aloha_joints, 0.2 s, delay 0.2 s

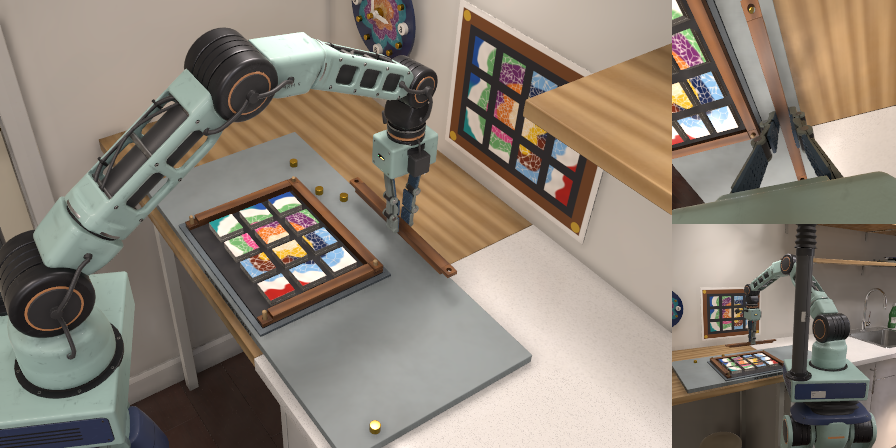R joints -21 47 12 72 -10 62 -80, 569 284 90, 0 0 -100, 92 40 0, 19. Torso joints 419. Base. Camera 305 -756 1000, 11 75 -65, 99 -14 0
[-0.370, 0.820, 0.201, 1.254, -0.170, 1.083, -1.397, 0.14, 0.419, 0.000, 0.000, 0.000]

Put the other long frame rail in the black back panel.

[-0.386, 0.589, 0.230, 1.637, -0.156, 0.936, -1.323, 0.07, 0.419, 0.000, 0.000, 0.000]
